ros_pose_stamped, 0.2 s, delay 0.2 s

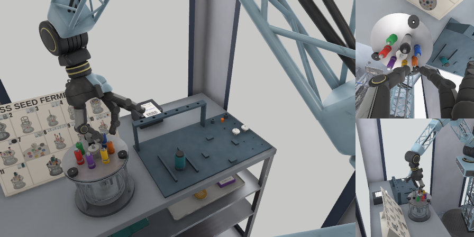R 586 411 250, -16 -18 -97, 65 -76 4, 22, tips 0 -24 176, 30 124 157, 0 21 178, -30 125 156. Camera 2 285 690, 81 -12 -58, -16 -99 -1
pose: {position: {x: 0.5858, y: 0.4108, z: 0.2501}, orientation: {x: 0.931, y: 0.344, z: -0.108, w: 0.059}}
gripper: {position: 0.0217}
thumb: {thumb_x: 0.0000, thumb_y: -0.0235, thumb_z: 0.1763}
index: {index_x: 0.0303, index_y: 0.1242, index_z: 0.1575}
middle: {middle_x: 0.0000, middle_y: 0.0215, middle_z: 0.1784}
ring: {ring_x: -0.0303, ring_y: 0.1250, ring_z: 0.1564}

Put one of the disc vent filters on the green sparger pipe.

pose: {position: {x: 0.5975, y: 0.3939, z: 0.2732}, orientation: {x: 0.918, y: 0.379, z: -0.102, w: 0.059}}
gripper: {position: 0.0338}
thumb: {thumb_x: 0.0000, thumb_y: -0.0312, thumb_z: 0.1763}
index: {index_x: 0.0303, index_y: 0.1246, index_z: 0.1571}
middle: {middle_x: 0.0000, middle_y: 0.0291, middle_z: 0.1784}
ring: {ring_x: -0.0303, ring_y: 0.1250, ring_z: 0.1571}
